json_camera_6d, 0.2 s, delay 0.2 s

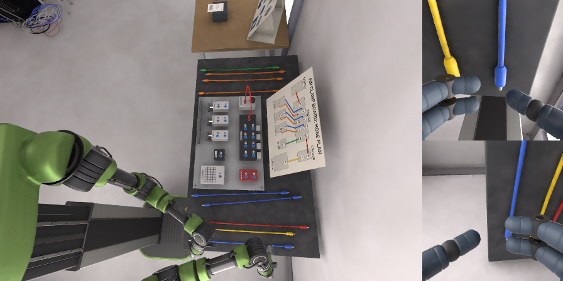R 273 534 969, 44 23 87, -6 -96 29, 24, tips 0 -21 130, 12 20 131, -12 20 131. L -89 500 1071, -22 23 95, -14 95 -26, 24, tips 0 21 130, 12 -20 130, -12 -20 130. Base. Camera 2014, -11 -33 -94
{"right": {"position": [0.273, 0.534, 0.969], "rotation": [-0.895, 0.179, 0.408, -0.061, -0.956, 0.288], "gripper": 0.024, "thumb": [0.000, -0.021, 0.130], "index": [0.012, 0.020, 0.131], "middle": [-0.012, 0.020, 0.131]}, "left": {"position": [-0.089, 0.500, 1.071], "rotation": [0.964, 0.195, 0.179, -0.145, 0.954, -0.262], "gripper": 0.024, "thumb": [0.000, 0.021, 0.130], "index": [0.012, -0.020, 0.130], "middle": [-0.012, -0.020, 0.130]}, "base": [0.000, 0.000, 0.000]}

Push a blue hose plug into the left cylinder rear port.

{"right": {"position": [0.272, 0.534, 0.969], "rotation": [-0.895, 0.179, 0.408, -0.060, -0.956, 0.288], "gripper": 0.024, "thumb": [0.000, -0.021, 0.130], "index": [0.012, 0.021, 0.130], "middle": [-0.012, 0.020, 0.130]}, "left": {"position": [-0.085, 0.514, 1.091], "rotation": [0.964, 0.195, 0.178, -0.145, 0.954, -0.263], "gripper": 0.025, "thumb": [0.000, 0.022, 0.130], "index": [0.012, -0.021, 0.131], "middle": [-0.012, -0.020, 0.130]}, "base": [0.000, 0.000, 0.000]}
